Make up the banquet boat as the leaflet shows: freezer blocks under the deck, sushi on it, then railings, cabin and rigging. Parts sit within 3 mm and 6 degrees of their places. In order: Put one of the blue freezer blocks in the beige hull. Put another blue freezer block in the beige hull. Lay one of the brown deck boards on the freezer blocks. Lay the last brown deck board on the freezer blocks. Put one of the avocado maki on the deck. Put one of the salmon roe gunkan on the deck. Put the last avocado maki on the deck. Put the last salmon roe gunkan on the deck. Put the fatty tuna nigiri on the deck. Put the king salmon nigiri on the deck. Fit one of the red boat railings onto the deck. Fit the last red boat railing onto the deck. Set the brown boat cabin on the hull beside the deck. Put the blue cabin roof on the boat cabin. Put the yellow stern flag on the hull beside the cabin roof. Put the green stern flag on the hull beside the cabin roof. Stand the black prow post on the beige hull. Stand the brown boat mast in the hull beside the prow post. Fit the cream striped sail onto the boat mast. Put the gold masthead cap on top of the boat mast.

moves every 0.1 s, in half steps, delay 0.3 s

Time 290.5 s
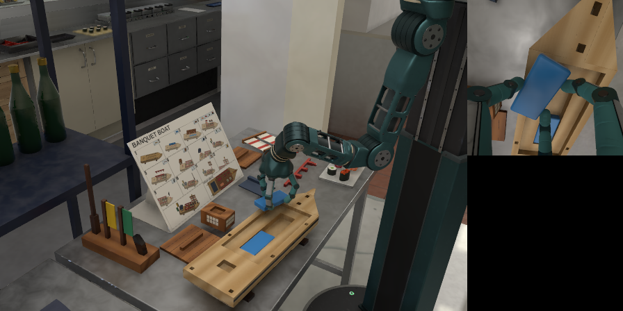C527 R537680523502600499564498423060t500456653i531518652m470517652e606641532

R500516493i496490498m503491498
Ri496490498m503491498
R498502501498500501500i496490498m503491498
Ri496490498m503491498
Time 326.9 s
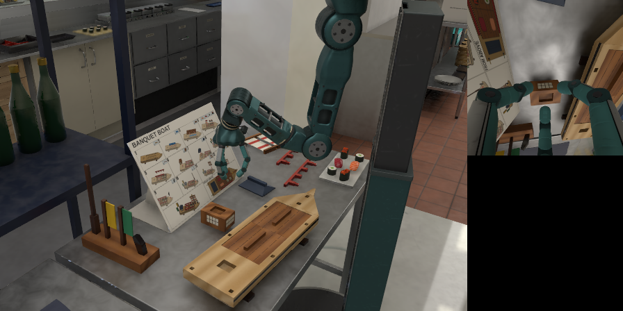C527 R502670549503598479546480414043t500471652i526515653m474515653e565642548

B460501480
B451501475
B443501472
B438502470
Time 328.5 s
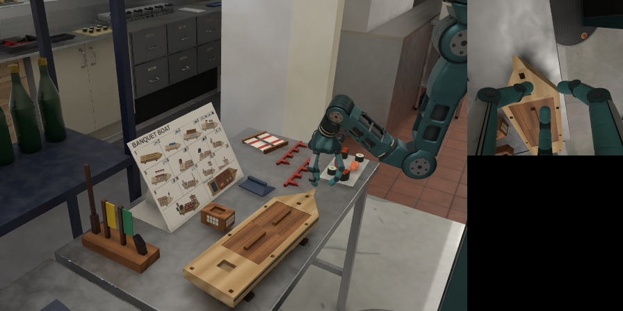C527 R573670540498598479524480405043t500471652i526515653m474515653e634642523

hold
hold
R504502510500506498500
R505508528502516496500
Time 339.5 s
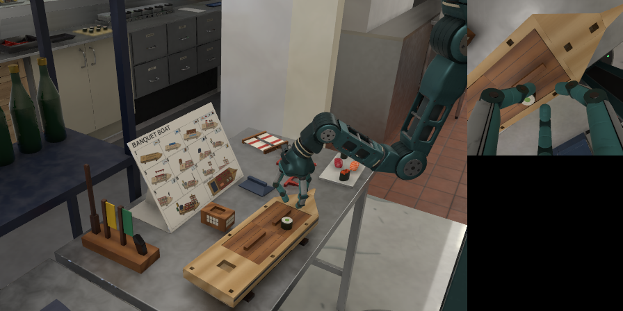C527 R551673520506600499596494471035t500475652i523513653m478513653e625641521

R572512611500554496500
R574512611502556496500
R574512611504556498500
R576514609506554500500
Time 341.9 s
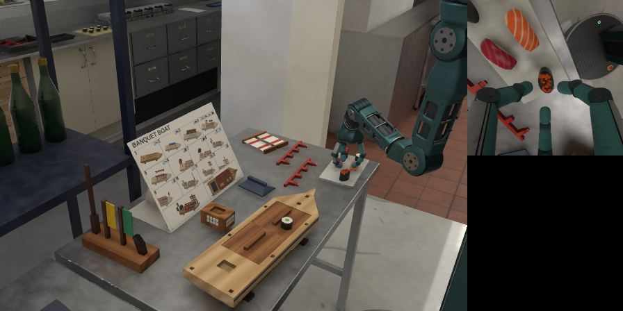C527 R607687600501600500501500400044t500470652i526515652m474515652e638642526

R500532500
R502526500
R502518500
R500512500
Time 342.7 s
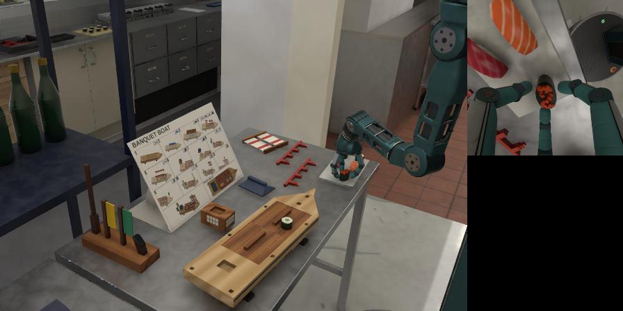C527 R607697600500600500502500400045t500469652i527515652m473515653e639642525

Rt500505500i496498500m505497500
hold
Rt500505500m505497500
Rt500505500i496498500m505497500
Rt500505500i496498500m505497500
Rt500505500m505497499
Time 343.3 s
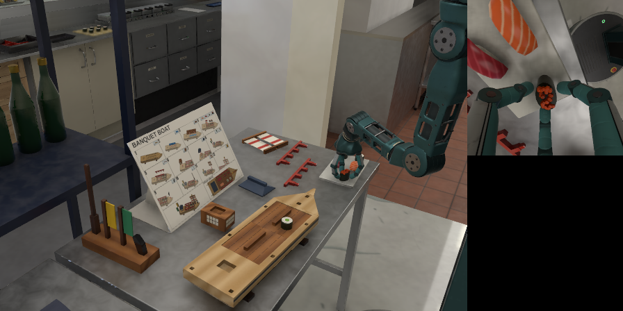C527 R607697600500600500502500400039t500473652i524514652m476514653e639642525

Rt500502499i498499499m503498498
Rt500504498i495497498m506496497
R500498500
R500490500i495497498
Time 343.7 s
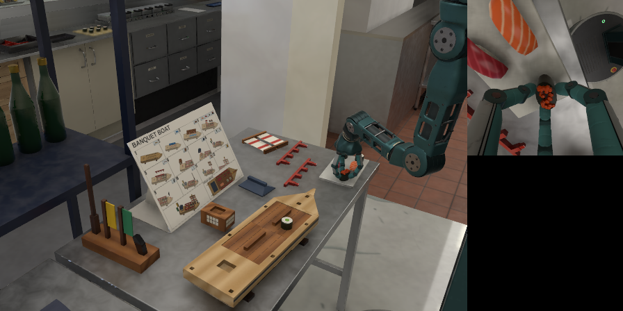C527 R607697600500600500502500400031t500477653i522513653m480512653e639642525

R494480496
R484472492498498498500
R458472479496496496500
R425476463494494496500
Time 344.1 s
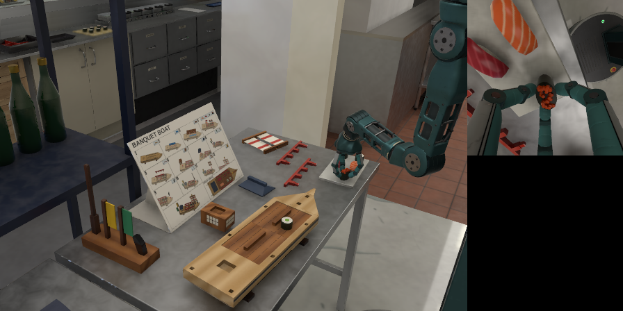C527 R607696600500600500502500400030t500477652i521512652m480511653e639642525

R403482448492494496500
R395484438492494496500
R395482434494494498500
R397482430496496498500
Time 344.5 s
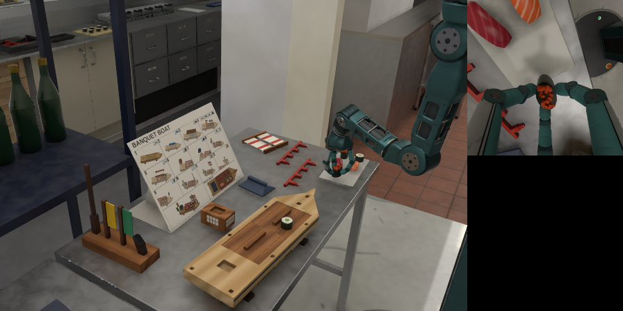C527 R595690594503600497505497400030t500477652i521512652m480511653e637642527

R401480424498496500500
R405476420
R410474416500498502500
R416476410500498502500
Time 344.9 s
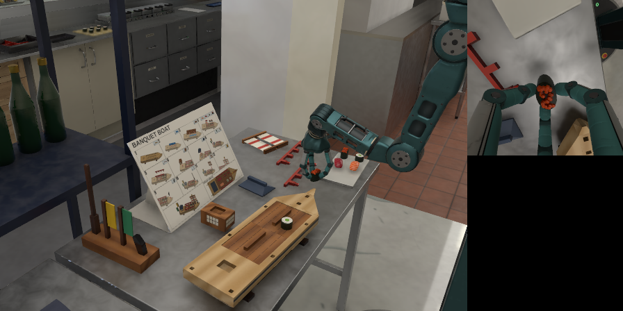C527 R573687579506600494509494401030t500477652i521512652m480511653e628641531

R424476405502498502500
R432474399502498504500
R440474393502498504500
R448472389504496504500
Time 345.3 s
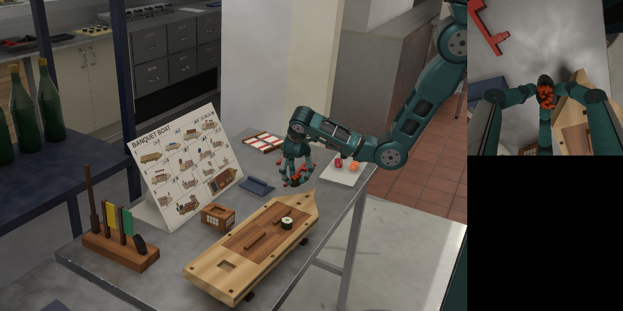C527 R553681560505600496511495401030t500477652i521512652m480511653e616639529

R460478399504498504500
R472490417502498504500
R485502446
R494508476
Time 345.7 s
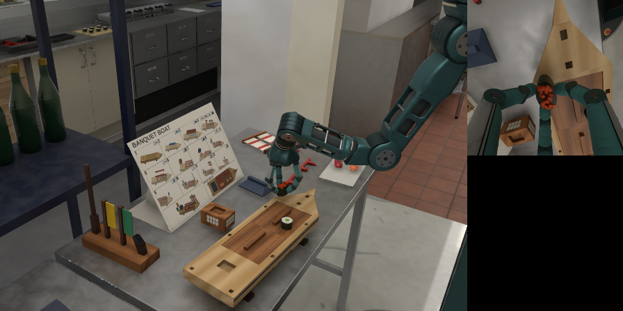C527 R541676537502600500513499401030t500477652i521512652m480511653e607635522

R500510496500500500500
hold
hold
hold
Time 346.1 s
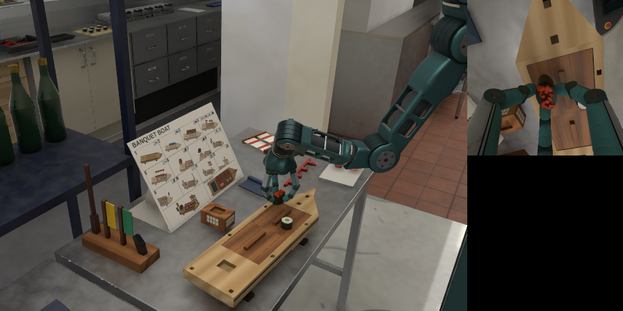C527 R538676527500600500513500401030t500477652i521512652m480511653e604634517

R502504502498494500500
R504510502498488502500
R504516502
R502520500
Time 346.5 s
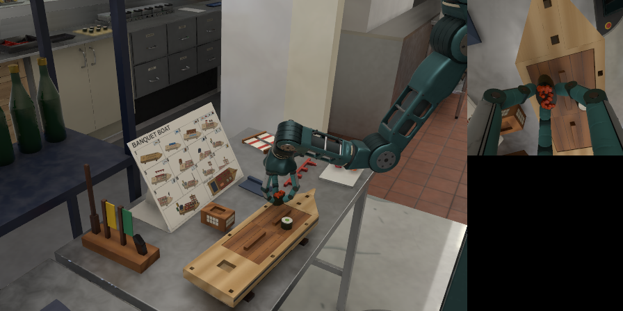C527 R538677527500600500514500401030t500477652i521512652m480511653e604634517

R500520500
R500518500
R498514500
R500510500
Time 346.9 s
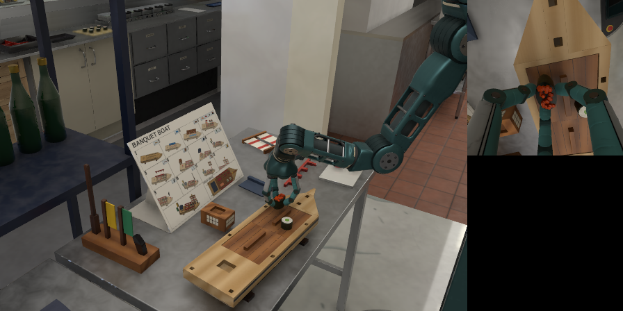C527 R538680527500600500519500402030t500477652i521512652m480511653e606635518

hold
R500502500
hold
hold
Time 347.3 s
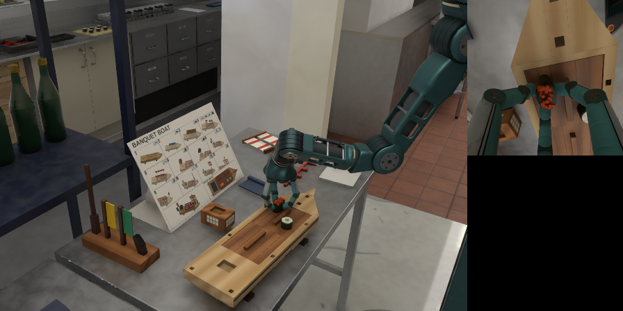C527 R538683527500600500519500402030t500477652i521512652m480511653e607635518

hold
Rt500502499i497498499m503499499
Rt500499500i499500500m501500500
Ri501501500m499501500
Rt500498500i502501500m498501500
Rt500498500i502501500m498501500
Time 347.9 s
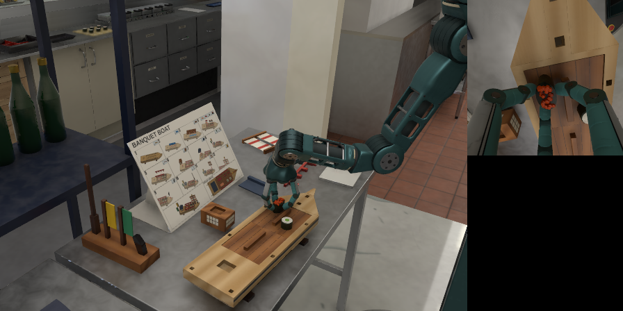C527 R538683527500600500519500402031t500477652i521512652m480511653e607635518

Rt500497500i503501500m497501500
Rt500496500m496502500
hold
hold
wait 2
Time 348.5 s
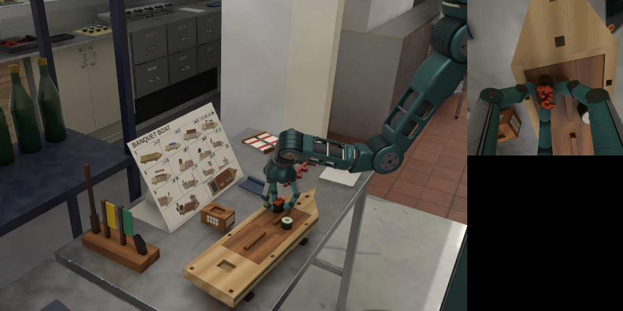C527 R538683527499600500518500402038t500473652i524514652m477513653e607635518

hold
R502488500i501501500
R502474502
R500460506498504500500
R498452516496512502500
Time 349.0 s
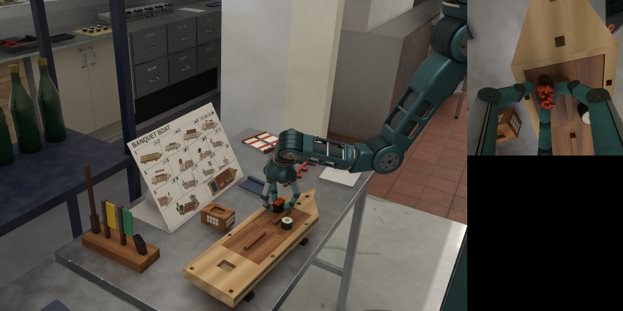C527 R538683527500600500519500402041t500471652i525514652m475515653e607635518

R499466536490532508500
R499486556484552514500
R501506568482562516500
R503516574482564516500
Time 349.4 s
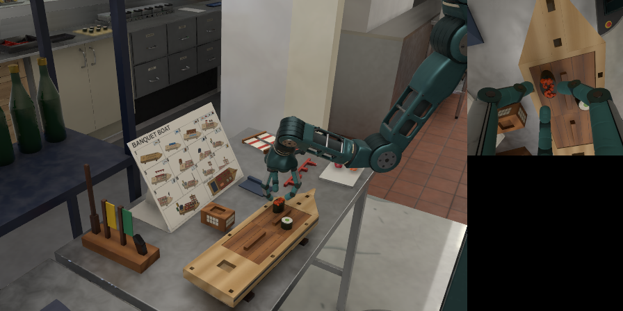C527 R538674530498600497511498401042t500471652i526515652m475515653e605635518

R507524576484566516500
R509526576486568518500
R513528578486570518500
R517530578486570516500
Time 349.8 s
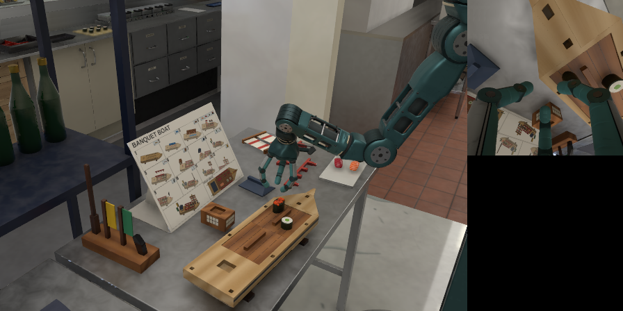C527 R538676544482598488467483407042t500471652i526515652m475515653e605635525

R521530580486572514500
R525528580488572514500
R531524581490574512500
R537522581490574512500
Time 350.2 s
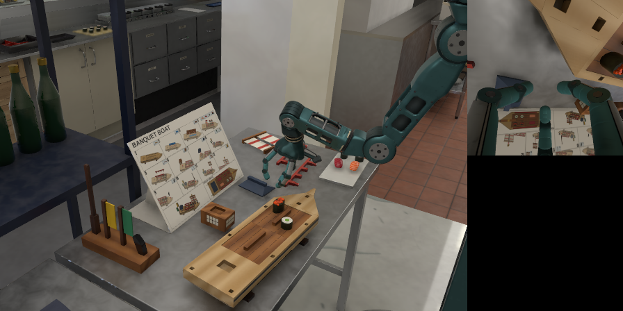C527 R541682562464593492428467439042t500471652i526515652m475515653e609636532

R541520581488574510500
R545518579488574510500
R549516577490574508500
R553514577490574508500
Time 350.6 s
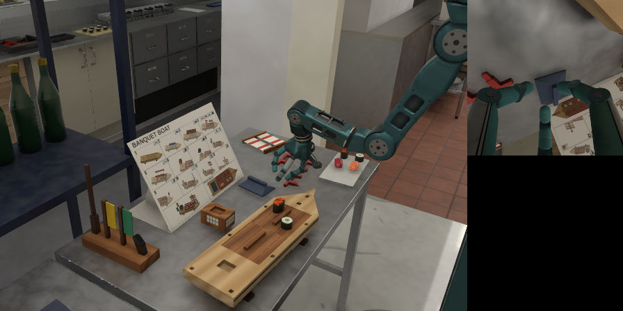C527 R547688580455589507411456489042t500471652i526515652m475515653e613636538

R555510575490574508500
R559508571490574506500
R563504569488576506500
R567502565488574506500
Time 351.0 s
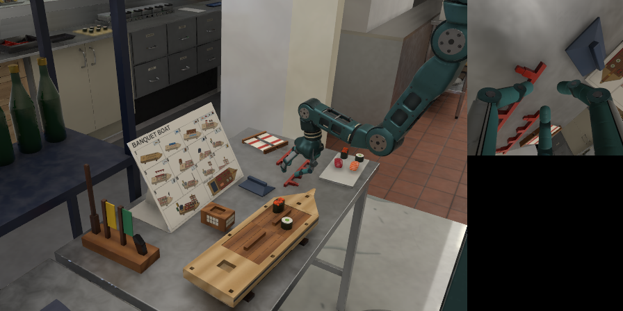C527 R558691597458587524423451541042t500471652i526515652m475515653e616636544

R571500561488574504500
R573498559486574504500
R573494555484574506500
R577490553484574506500
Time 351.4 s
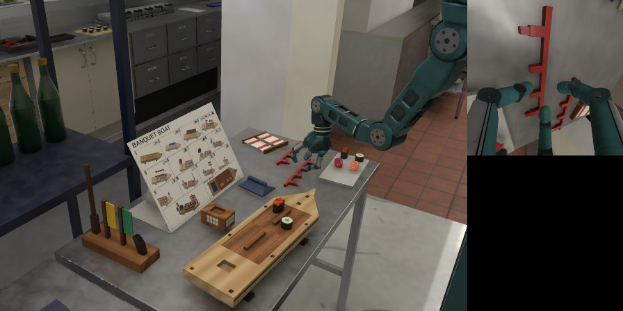C527 R573692612471589536460454580042t500471652i526515652m475515653e620635550

R579488547484574504500
R581486543482574504500
R581482539480572506500
R581480533478572506500
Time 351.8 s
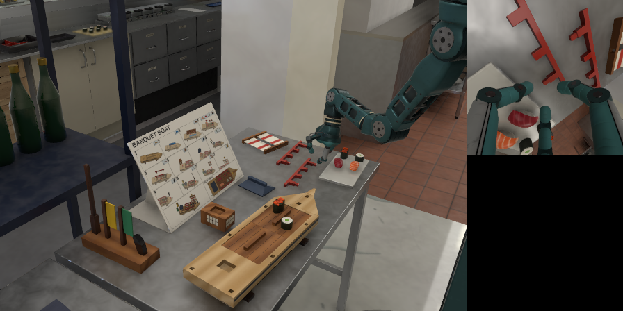C527 R590691624489592537512465593042t500471652i526515652m475515653e624633558

R581478530478572506500
R582478528478570508500
R580480523478570510500
R578482521480568510500
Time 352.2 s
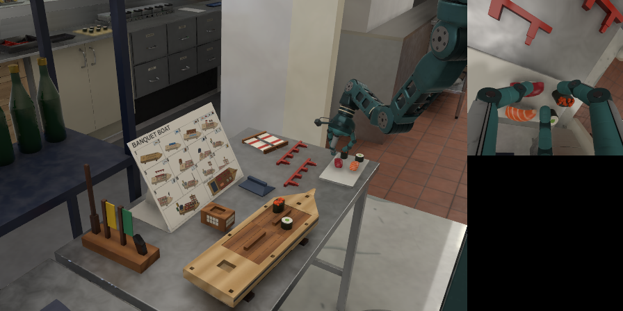C527 R608687632502597524561480577042t500471652i526515652m475515653e630629566

R568490517482560508500
R554500513486546508500
R530510507492526506500
R510516502
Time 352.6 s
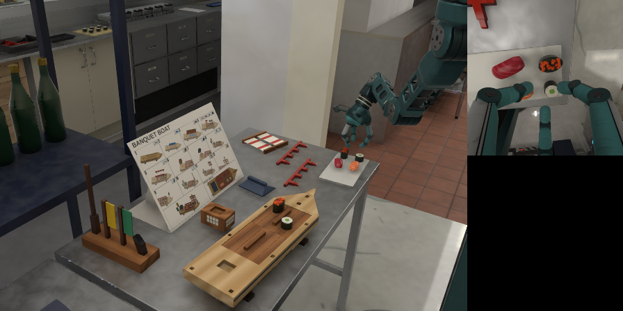C527 R625683637503600506593495538042t500471652i526515652m475515653e639625573

R500512500
hold
hold
hold
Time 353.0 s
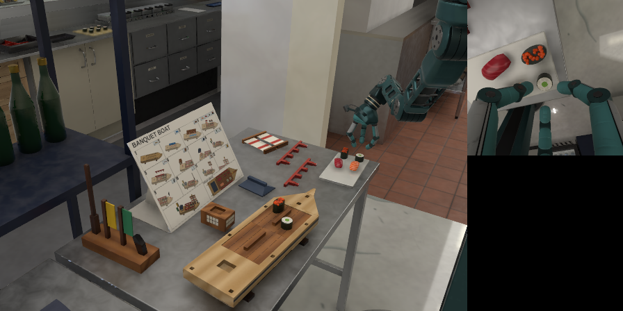C527 R631685638500600500598500522042t500471652i526515652m475515653e644623576

R500510498
R500522496
R500532496500502498500
R502536496
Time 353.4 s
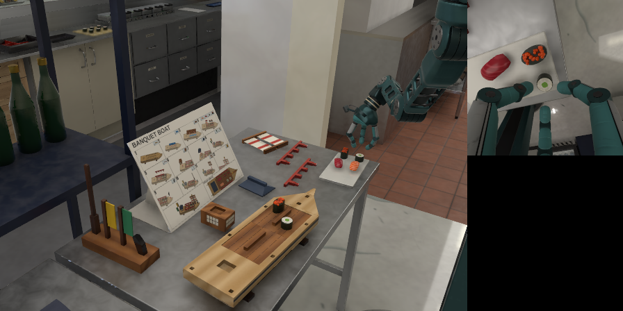C527 R631685638500600500598500522042t500471652i526515652m475515653e644623576

R502534498
R502530500
R500524500
R500520500
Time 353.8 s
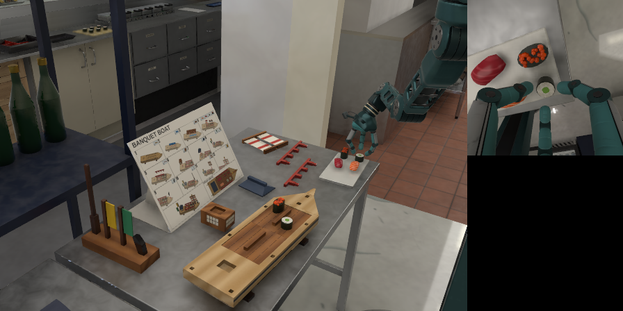C527 R631693637501600500598499521042t500471652i526515652m475515653e644623576

R500512500
R500506500
hold
hold
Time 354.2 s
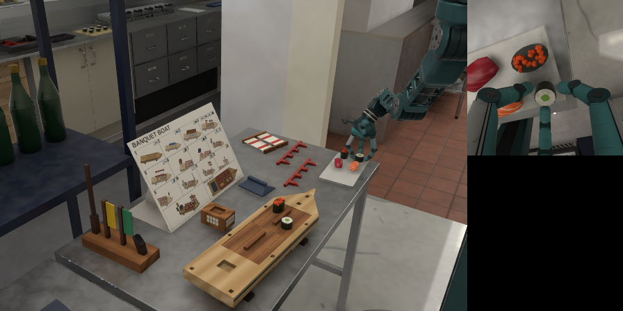C527 R631698637501600500598499521042t500471652i526515652m475515653e644622577

R500500500
hold
Rt500503500i498499500m503498500
Rt500505500i496498500m505497500
hold
Rt500505500i496498500m505497499
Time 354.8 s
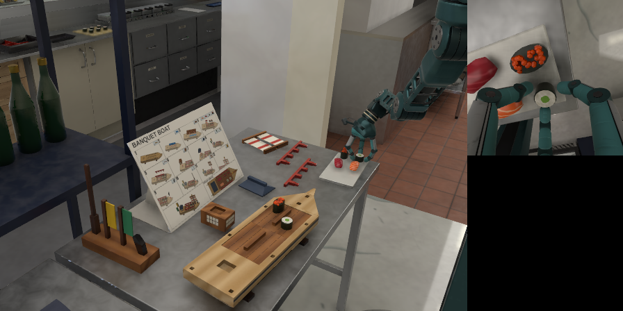C527 R631698637501600500598499521042t500471652i526515652m475515653e644622577

Rt500505500i496498500m505497499
Rt500501500i496498500m501499500
Rt500502499i498499499m503498499
Rt500505498i495497497m507496497
R498498500t500504498i496498498m506497497
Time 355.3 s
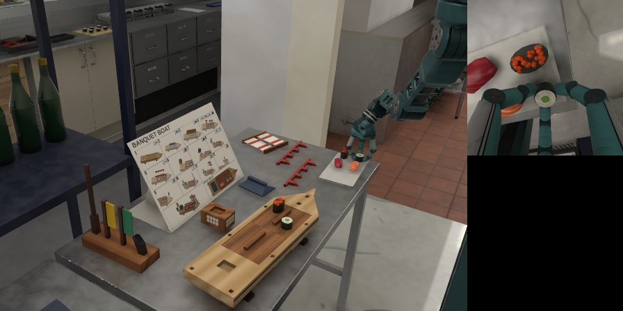C527 R631698637501600500598499521031t500477653i521512653m480512653e644622577

R498490500m505497498
R496476498i497498499
R480462486498496500500m504498498
R456454473494492496500
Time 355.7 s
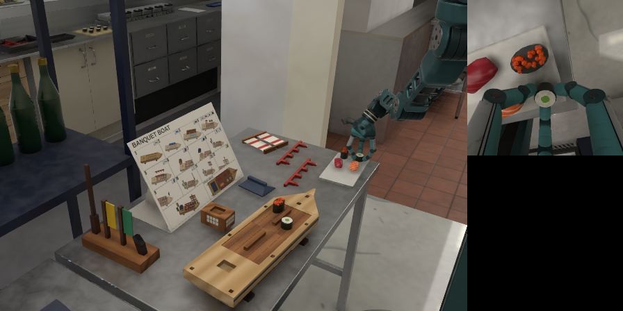C527 R631698637501600500598499521030t500477652i521512652m481511652e644622577

R427458455494488490500
R403468440494486486500i496498498m505497498
R393480428494488484500t500504499i495497498
R395486422496490482500
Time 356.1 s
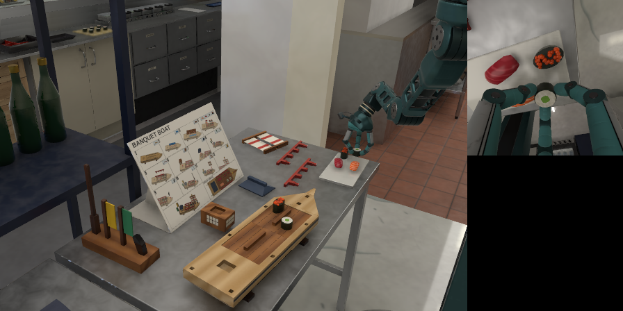C527 R625689633503600498597498525030t500477652i521512652m480511652e641625574

R400490414498492484500
R406492408500492486500i496498499
R414492404502492488500t500503499i497498499m504498499
R418492400502494490500i496498499
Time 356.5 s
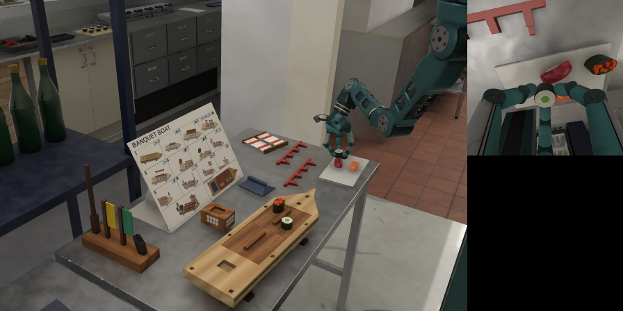C527 R602685617516599496593486534030t500477652i521512652m480511652e630631564

R424490395502494494500
R430490391504494496500
R436488389504496498500m505497498
R440486387502496502500t500504498i495497498m506496497
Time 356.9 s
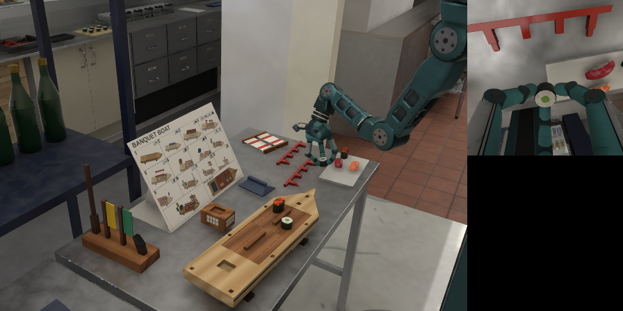C527 R584683596525597499589477538030t500477652i521512652m480511653e622635551

R444486385502496506500
R448486383502498508500m505497498
R452484381502500510500
R458484379502500512500
